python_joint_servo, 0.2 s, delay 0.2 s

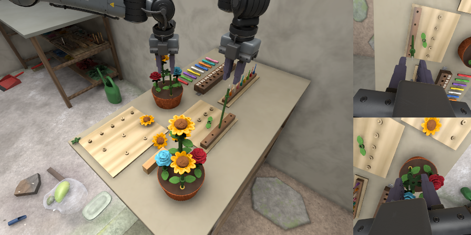R joints -4 20 -75 104 -4 -83 103, 105 12 215, 1 0 -100, -40 -91 0, 35. L joints -21 6 -18 112 17 -89 -58, 294 169 261, 1 -3 -100, -87 -50 0, 24. Torso joints 782. Base. Camera 723 -150 601, -67 22 -71, 32 95 -2
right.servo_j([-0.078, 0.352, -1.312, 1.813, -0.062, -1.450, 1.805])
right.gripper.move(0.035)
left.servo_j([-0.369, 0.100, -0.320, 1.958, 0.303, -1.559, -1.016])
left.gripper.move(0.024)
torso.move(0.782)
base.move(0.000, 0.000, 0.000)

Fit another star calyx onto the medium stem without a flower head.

right.servo_j([-0.074, 0.343, -1.328, 1.813, -0.054, -1.459, 1.813])
right.gripper.move(0.030)
left.servo_j([-0.368, 0.104, -0.326, 1.959, 0.305, -1.557, -1.011])
